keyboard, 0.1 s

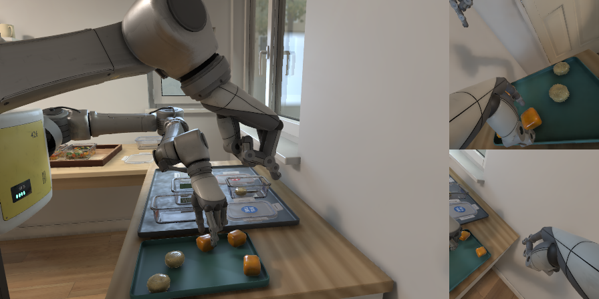R 30 134 394, 0 100 0, 92 0 38, 0, tips 27 85 103, 31 114 134, 5 43 70, -11 40 63. L -44 357 629, 0 100 0, -52 0 86, 35, tips 13 -15 134, 16 -86 136, 7 -47 80, -11 -44 71. Base. Camera 402, 0 22 98, 100 0 0

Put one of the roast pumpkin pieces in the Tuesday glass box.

L> f2 x2 thumb 1 -2 0 index 0 3 0
